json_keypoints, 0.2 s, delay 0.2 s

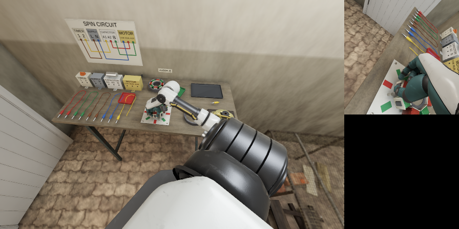R 431 -352 67, -2 -1 -100, 83 56 -2, 6, tips 15 31 124, 16 62 125, 6 43 72, -10 40 64, -21 39 58. Base. Head -49 52. Camera 41 -62 685, 40 -46 -79, -76 -65 0
{"arm": {"points": [433.8, -350.7, 186.8, 420.4, -359.1, 67.1, 442.4, -344.3, 66.6], "thumb": [15.1, 30.9, 123.8], "index": [15.7, 61.5, 124.6], "middle": [6.2, 43.2, 72.3], "ring": [-9.7, 40.1, 64.4], "little": [-20.9, 39.2, 58.0]}, "base": [0.0, 0.0, 0.000], "head": [-0.859, 0.908]}

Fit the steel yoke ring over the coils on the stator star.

{"arm": {"points": [438.2, -359.0, 232.8, 419.5, -370.8, 113.2, 452.1, -348.9, 112.4], "thumb": [15.6, 22.7, 124.4], "index": [15.1, 70.8, 125.1], "middle": [6.2, 43.2, 74.3], "ring": [-9.7, 40.1, 66.4], "little": [-20.9, 39.2, 60.0]}, "base": [0.0, -0.1, 0.000]}
